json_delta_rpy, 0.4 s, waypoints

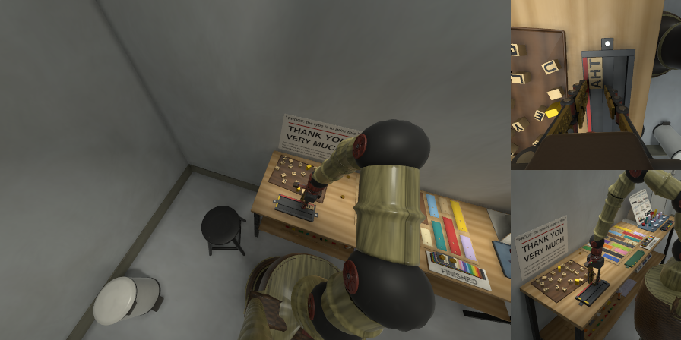R 471 42 52, 1 0 -100, -100 7 -1, 33. Base. Camera 46 211 956, 52 14 -84, 26 -96 0

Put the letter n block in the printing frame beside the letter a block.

{"arm": {"position": {"x": 45.2, "y": 24.2, "z": 19.9}, "rotation": {"roll": -0.1, "pitch": 0.4, "yaw": -0.6}}, "base": {"forward": 0.5, "left": 0.4, "turn_left": 0.0}}
